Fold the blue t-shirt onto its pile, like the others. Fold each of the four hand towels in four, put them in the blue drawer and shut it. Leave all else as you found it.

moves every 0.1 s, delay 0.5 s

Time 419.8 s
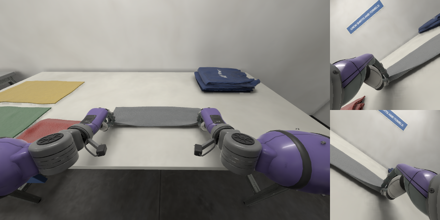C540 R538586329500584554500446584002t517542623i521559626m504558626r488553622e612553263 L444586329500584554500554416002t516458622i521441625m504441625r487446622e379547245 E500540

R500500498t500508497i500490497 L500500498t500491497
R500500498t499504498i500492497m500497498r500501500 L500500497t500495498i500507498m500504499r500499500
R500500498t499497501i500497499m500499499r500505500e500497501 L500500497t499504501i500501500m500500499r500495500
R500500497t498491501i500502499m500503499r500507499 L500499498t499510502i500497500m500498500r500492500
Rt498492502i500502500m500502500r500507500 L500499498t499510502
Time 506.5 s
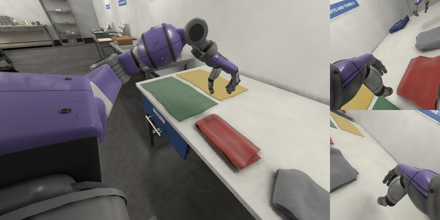C540 R637561215508599512553486583044t515517624i521576625m504576626r487576622e577526131 L554555343514599499402514513046t515484625i521423626m504422625r488422622e456537343 E557540

B497541500
B497542500
B498542500
B498542500
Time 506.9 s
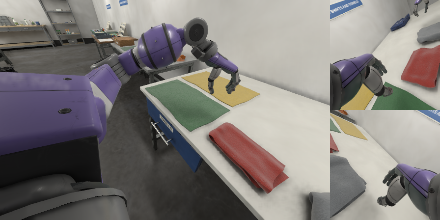C540 R637561215508599512553486583044t515517624i521576625m504576626r487576622e578526129 L554555343514599499402514513046t515484625i521423626m504422625r488422622e457537341 E557540

B497542500
B497542500
B497542500
B498540500
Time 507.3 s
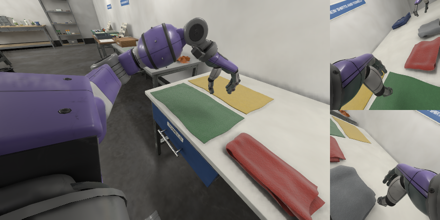C540 R637561215508599512553486583044t515517624i521576625m504576626r487576622e577526131 L555555343514599499402514513046t515484625i521423626m504422625r488422622e456537343 E557540

B498540500
B497540500
B497540500
B497539500
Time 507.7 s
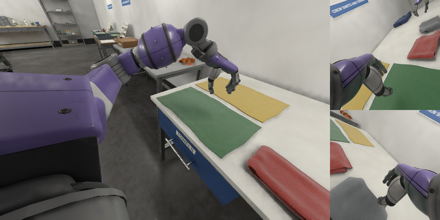C541 R637561215508599512553486583044t515517624i521576625m504576626r487576622e577526131 L555555343514599499402514513046t515484625i521423626m504422625r488422622e456537343 E557540

B498538500
B498536500
B498536500
B498536500
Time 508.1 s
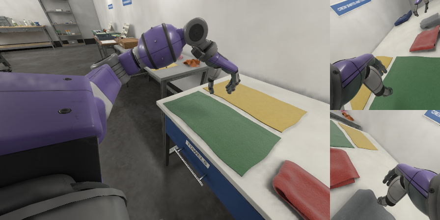C541 R637561215508599512553486583044t515517624i521576625m504576626r487576622e577526131 L554555343514599499402514513046t515484625i521423626m504422625r488422622e456537343 E557540

B498535500
B498533500
B498532500
B498530500
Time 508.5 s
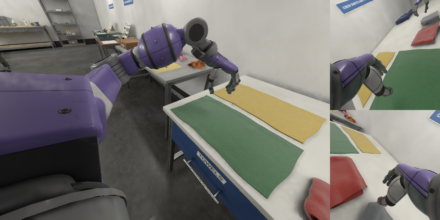C540 R637561215508599512553486583044t515517624i521576625m504576626r487576622e577526131 L554555343514599499402514513046t515484625i521423626m504422625r488422622e456537343 E557540

B498529500
B498528500
B498527500
B498525500
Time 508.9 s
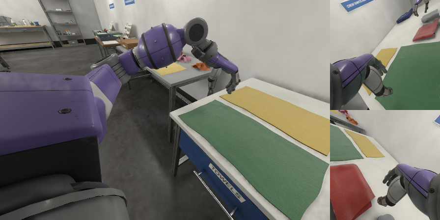C541 R637561215508599512553486583044t515517624i521576625m504576626r487576622e577526131 L554555343514599499402514513046t515484625i521423626m504422625r488422622e456537343 E557540

B498524500
B499522500
B499520500
B499519500
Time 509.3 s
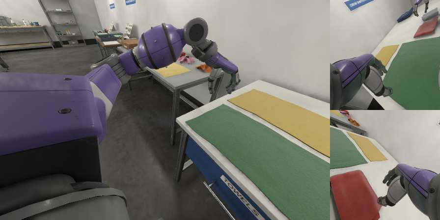C541 R637561215508599512553486583044t515517624i521576625m504576626r487576622e577526131 L554555343514599499402514513046t515484625i521423626m504422625r488422622e456537343 E557540

B499517500
B499515500
B499514500
B499512500
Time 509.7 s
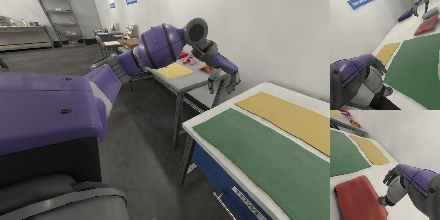C541 R637561215508599512553486583044t515517624i521576625m504576626r487576622e577526131 L554555343514599499402514513046t515484625i521423626m504422625r488422622e456537343 E557540

B499510500
B499508500
B500507500
B500505500
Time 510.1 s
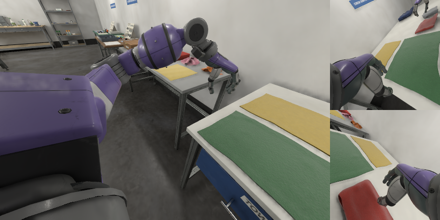C540 R637561215508599512553486583044t515517624i521576625m504576626r487576622e577526131 L554555343514599499402514513046t515484625i521423626m504422625r488422622e456537343 E557540

B500503500
hold
hold
hold
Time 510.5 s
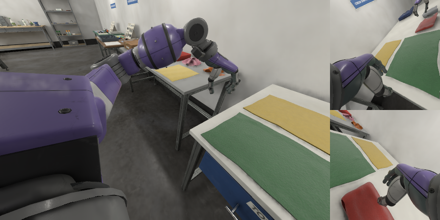C540 R637561215508599512553486583044t515517624i521576625m504576626r487576622e577526131 L554555343514599499402514513046t515484625i521423626m504422625r488422622e456537343 E557540

hold
E499500
E486500
E459500
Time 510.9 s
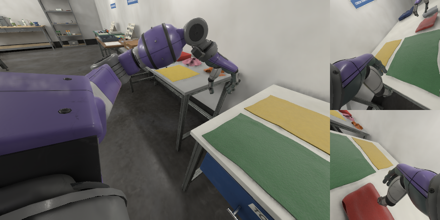C540 R637561215508599512553486583044t515517624i521576625m504576626r487576622e577526131 L554555343514599499402514513046t515484625i521423626m504422625r488422622e456537343 E557540

E425500
E393500
E370500
E360500
E364500
E383500
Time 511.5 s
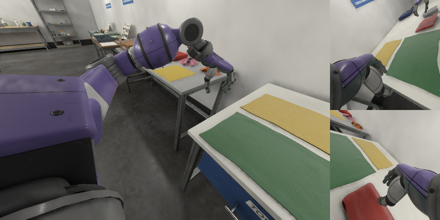C540 R638561228506599513546486588044t515517624i521576625m504576626r487576622e585526138 L544555348514599500401514504046t515484625i521423626m504422625r488422622e446537338 E552540

E415500
E451500
hold
hold
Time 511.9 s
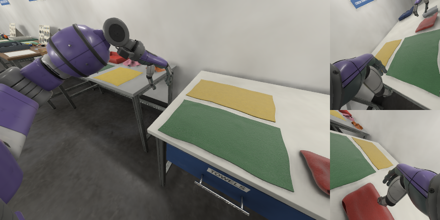C541 R620561298499599514495486599044t515517624i521576625m504576626r487576622e620526194 L478555353512599507413514453046t515484625i521423626m504422625r488422622e398537295 E521540

hold
hold
hold
hold
